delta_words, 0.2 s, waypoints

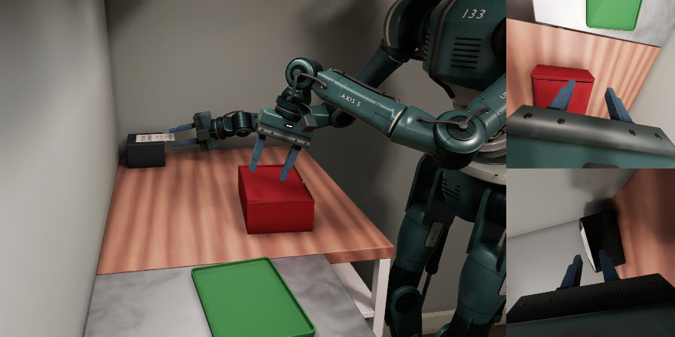R -235 429 1455, -98 21 6, 21 98 -1, 32. L 33 355 965, -32 95 -3, -94 -33 -10, 57. Base. Camera 508, 0 34 94, 100 0 0

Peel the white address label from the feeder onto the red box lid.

R right 1 down 1 away 1 B500500500
